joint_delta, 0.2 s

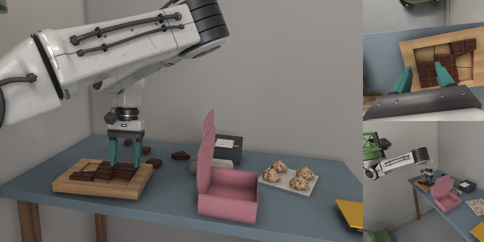R joints 49 108 -109 116 107 -71 56, 782 -33 74, -16 -1 -99, -6 100 0, 58. Torso joints 334. Camera 65 -319 402, 95 17 -26, 18 -98 3

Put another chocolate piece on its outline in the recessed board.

R494496501461468489339508
